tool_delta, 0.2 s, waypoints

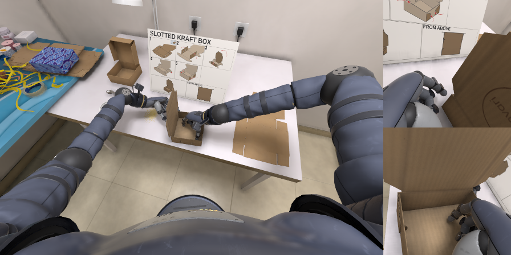R -7 611 358, -18 97 -16, -65 1 76, 55, tips 16 -1 124, 16 95 125, 7 43 74, -10 40 66, -21 39 59. L -91 581 429, 66 56 -50, -49 -18 -85, 50, tips 15 -2 125, 15 -92 126, 6 -43 74, -10 -40 65, -21 -39 59. Base. Head -5 58. Camera 1344, 0 85 52, 100 0 0

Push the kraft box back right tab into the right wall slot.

R510500459500500500502t499499500i499502500m500500500r500500501l500500500 L499522466500500500505t500503500i500497499m500500500r499500501l501500500 B500500500 E500500
